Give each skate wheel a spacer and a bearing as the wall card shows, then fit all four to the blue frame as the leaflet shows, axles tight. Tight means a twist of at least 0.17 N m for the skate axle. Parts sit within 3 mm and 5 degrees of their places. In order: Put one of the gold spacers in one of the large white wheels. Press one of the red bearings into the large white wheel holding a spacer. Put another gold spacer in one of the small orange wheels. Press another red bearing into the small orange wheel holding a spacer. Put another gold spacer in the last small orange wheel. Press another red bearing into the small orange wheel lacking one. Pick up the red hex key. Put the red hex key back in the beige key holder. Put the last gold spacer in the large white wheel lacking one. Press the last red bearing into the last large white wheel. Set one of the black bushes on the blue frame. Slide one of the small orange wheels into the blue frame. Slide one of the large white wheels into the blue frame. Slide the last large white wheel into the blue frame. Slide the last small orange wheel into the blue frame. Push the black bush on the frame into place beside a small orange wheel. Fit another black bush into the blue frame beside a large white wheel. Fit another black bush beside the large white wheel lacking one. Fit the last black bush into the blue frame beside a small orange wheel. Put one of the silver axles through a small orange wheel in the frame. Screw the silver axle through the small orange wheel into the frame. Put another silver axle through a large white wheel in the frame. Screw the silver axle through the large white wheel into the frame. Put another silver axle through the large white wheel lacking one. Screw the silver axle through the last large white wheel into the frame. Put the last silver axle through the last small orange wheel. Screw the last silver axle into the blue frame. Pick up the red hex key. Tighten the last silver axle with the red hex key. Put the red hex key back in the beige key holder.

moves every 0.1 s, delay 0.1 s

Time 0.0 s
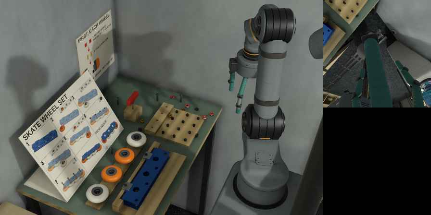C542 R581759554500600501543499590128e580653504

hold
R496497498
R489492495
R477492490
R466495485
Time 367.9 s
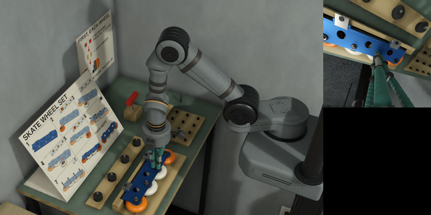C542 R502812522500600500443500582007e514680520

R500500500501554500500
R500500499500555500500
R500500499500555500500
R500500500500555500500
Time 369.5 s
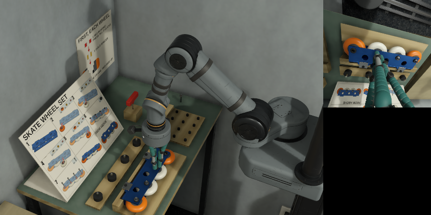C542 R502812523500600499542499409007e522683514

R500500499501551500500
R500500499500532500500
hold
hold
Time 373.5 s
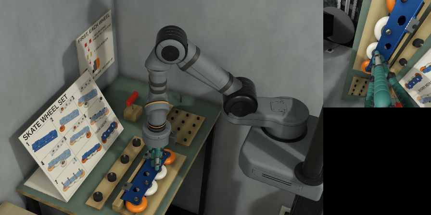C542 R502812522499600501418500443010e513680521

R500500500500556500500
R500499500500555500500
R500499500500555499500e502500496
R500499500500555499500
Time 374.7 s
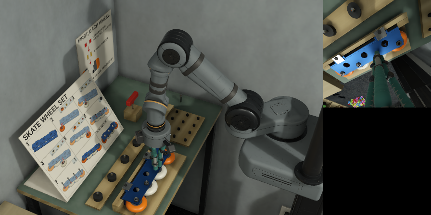C542 R502812522500600500531500595009e516681518

R500500499500555500500
R500500499501555500500
R500500499501555500500
R500500499501555500500
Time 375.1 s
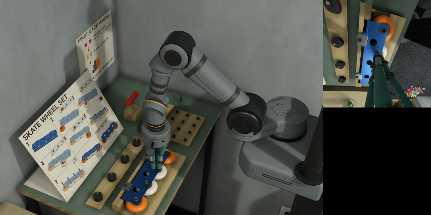C542 R502812522500600500587500550009e517682517

R500500499500555500500
R500500499500555500500
R500500499500555500500e508502495
R500500499501555500500
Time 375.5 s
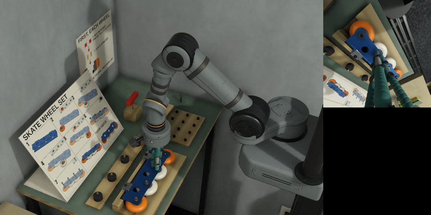C542 R502812523500600499592499460009e519682516

R500500499501555500500
R500500499500555500500
R500500499500555500500
R500500499500554500500
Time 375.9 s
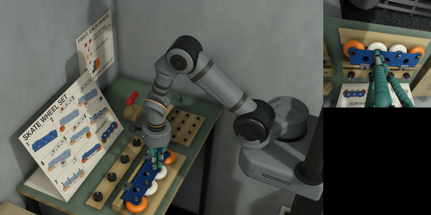C542 R502812523500600500532500405009e522684514

R500500499500551499500
R500500499500532499500
R500500499500511500500
hold
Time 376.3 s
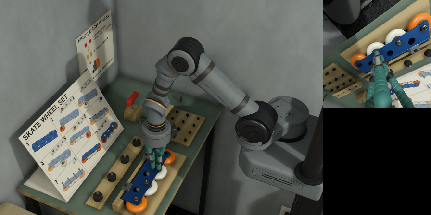C542 R502812523500600500474500403009e523684513

R500500499500500500500
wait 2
R500500499500499500510
R500500499500495500508
R500500499500476500500
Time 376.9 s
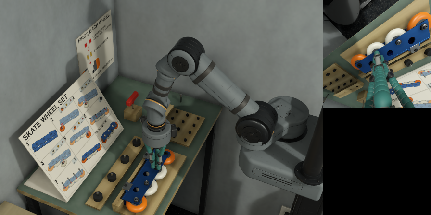C542 R502812523500600500473500404009e523684513

R500500500500457500500
R499500501500447500500
R499500501499445500500
R500500500499445500500
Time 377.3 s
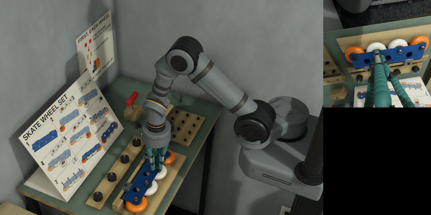C542 R502812522500600500527500404017e522684513

R500500500500445500500
R500500500500445500500
R500500500499445500500
R500500500499446500500
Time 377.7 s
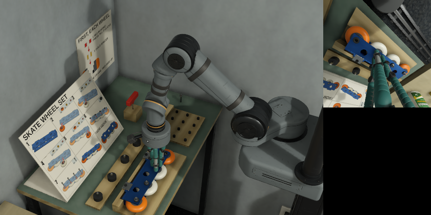C542 R502812522500600500589500455017e520683515

R500500501499445500500
R500500500499445500500
R500500500499446500500
R500500500500445500500
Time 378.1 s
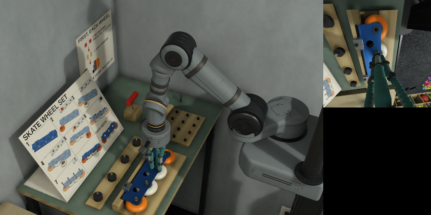C542 R501812522500600500594500535017e517682516

R500500500500445501500e499499501
R500500500499446500500
R500500500499445500500
R500500501500445500500
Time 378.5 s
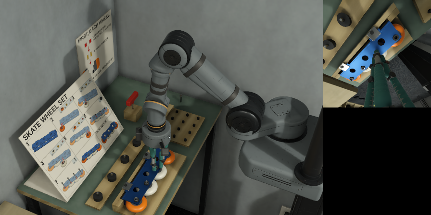C542 R502812522500600500538500592017e516681517

R500500500500445500500
R500500499500446500500
R501500500500446499500
R500500501499445500500
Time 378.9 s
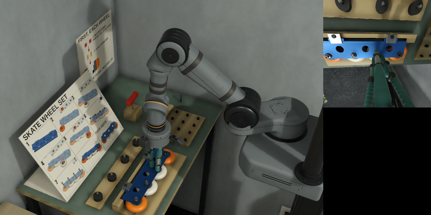C542 R502812522500600501458499591017e514681519

R500500501499445500500
R501500500499445500500
R501501499499446500500
R500501500499446499500
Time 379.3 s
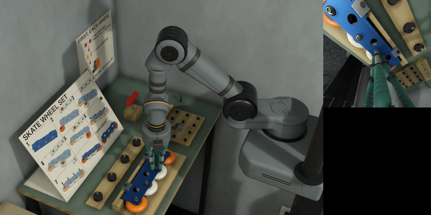C542 R501812522499600501405499530017e513680520

R500500500499445499500
R500500500499446499500
R501500500499450499496
R500500500499467499500
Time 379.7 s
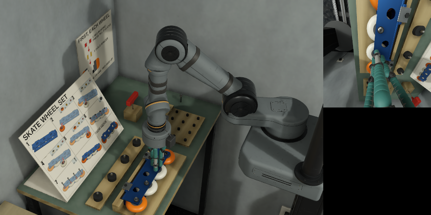C542 R502812522499600501413500451017e513680521

R499500500499489499484
R499500500499519499500
R500500500499543500500
R500500500499554500500
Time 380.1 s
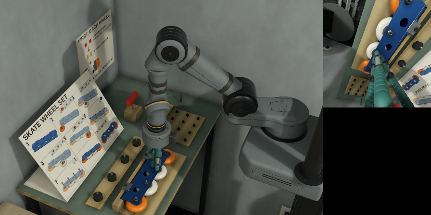C542 R502812522500600501423500436009e512680521

R500500500500556500500
R500500500500555500500
R500499500500555500500
R500499500500555499500e503501495
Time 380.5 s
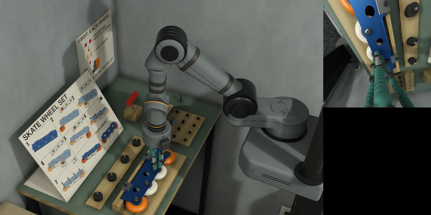C542 R502812522499600500401499513008e512680521

R500499500501555499500
R500500499501556500500
R500500500501555501500
R500500500500554500500
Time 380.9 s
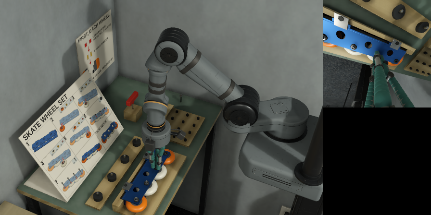C542 R502812522500600500443500582008e513681520

R500500500500554500500
R500500500500555500500e508502495
R500500499501555500500
R500500499501555500500
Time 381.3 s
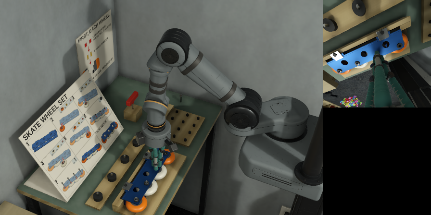C542 R502812522500600500521500598008e515681518

R500500499500555500500
R500500499500555500500
R500500499500554500500
R500500499500554500500
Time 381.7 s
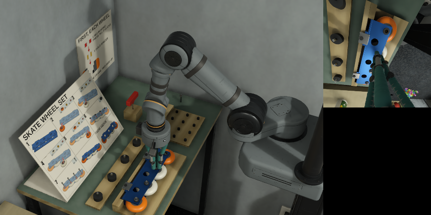C542 R502812522501600500587499550008e518682516

R500500499501555500500
R500500499501555500500
R500500499501555500500
R500500499500554500500
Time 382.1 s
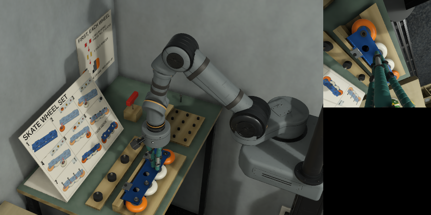C542 R502812522500600500595500469008e520683515

R500500499500555500500
R500500499500555500500
R500500499501554500500
R500500499501555500500
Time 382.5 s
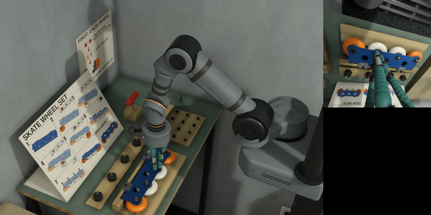C542 R502812523500600499542499409008e522684514

R500500499500551500500
R500500499500532500500
hold
hold
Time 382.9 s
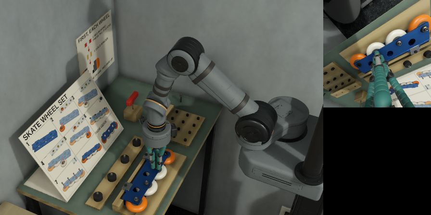C542 R502812523500600500475500403008e523684513

hold
R500500499500499500510
R500500499500495500509
R500500499499480500500
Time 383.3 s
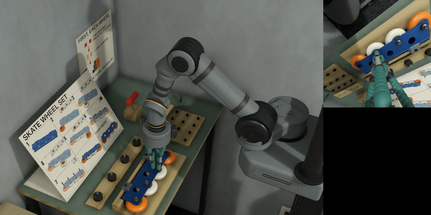C542 R502812522500600500474500404011e523684513

R499500501499465500500
R499500501500458500500
R500500501500456500500
R501500499500456500500
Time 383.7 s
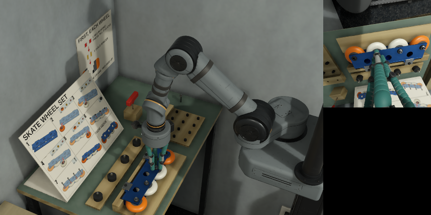C542 R501812522500600500525500403018e522684513

R500500500500456500500
R500500500499456500500
R500500501499459500496
R500500501500473500500
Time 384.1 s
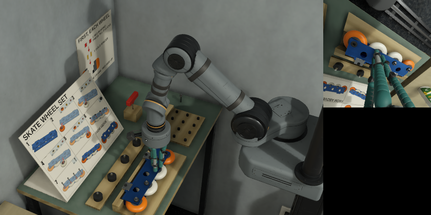C542 R502812522500600500579500439018e520683515

R500500500500491500483
R500500499500515500500
R500500500500535500500
R500500499500544500500
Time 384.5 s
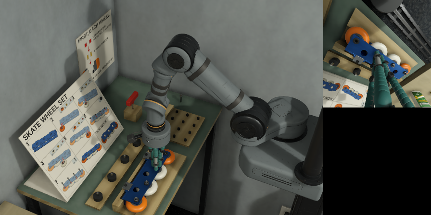C542 R502812522500600500579500438009e520683515

R500500499500546500500
R500500499500546500500e506503496
R500500499500545500500
R500500499501545500500
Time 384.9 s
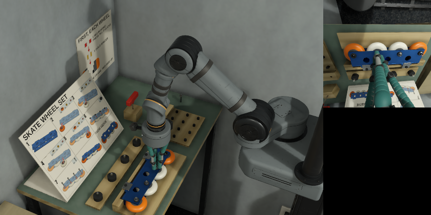C542 R502812523500600499522499402008e522684514

R500500499501542500500
R500500499500527500500
hold
hold
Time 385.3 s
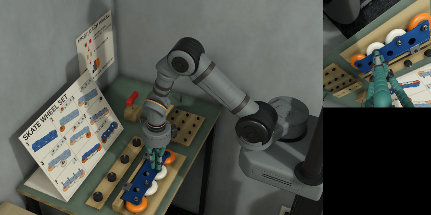C542 R502812523500600500474500403008e523684513

hold
R500500499500500500512
hold
hold
hold
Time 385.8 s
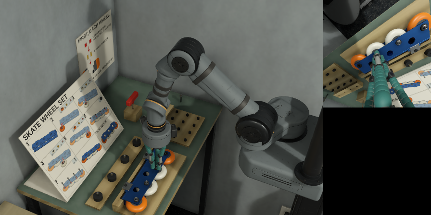C542 R502812522500600500474500404011e523684512

hold
hold
R500494501500500500496
R500485502500499500500
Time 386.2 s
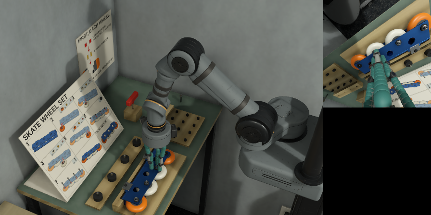C542 R502812522500600500474500404021e523684513

R503482512500498500500
R507486530500496499500
R511493543500494499500
R511499549501493499500
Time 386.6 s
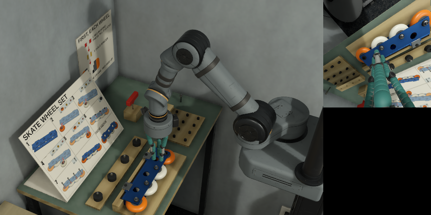C542 R504805531500600500478500402017e527680516

R512502549501493499500
R513502549501494499500
R513502549501494500500
R512502550501493500500
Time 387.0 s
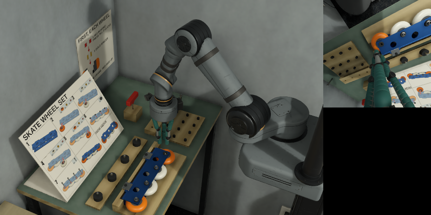C542 R509806552501600501488502401017e529680531

R512502550501493499500
R512502550501494499500
R512501550502494500500
R512501550502493500500
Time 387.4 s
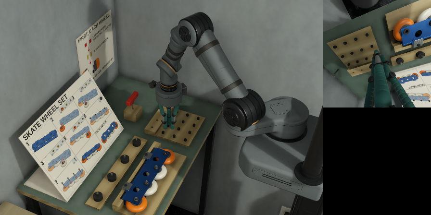C542 R514807574502600502498502400017e532682547

R512502550501493499500
R512502550501494499500
R512502551501494500500
R512502550502494500500
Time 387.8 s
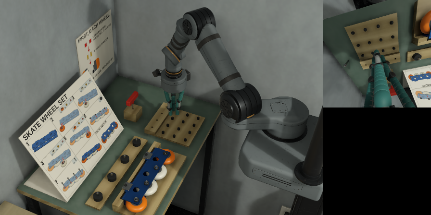C542 R520808596503600504508504400017e535686562

R513502550502494500500
R512502550501493499500
R511502548501493499500
R510503543501494500500
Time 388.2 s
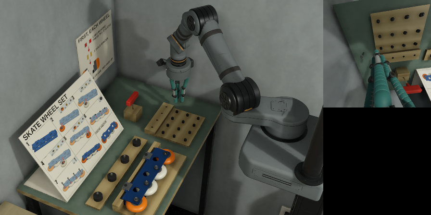C542 R525808618504600505518504402017e540691576

R508505533502494500500
R506507522502493500500
R503507511501495500500
R501504504501498500500
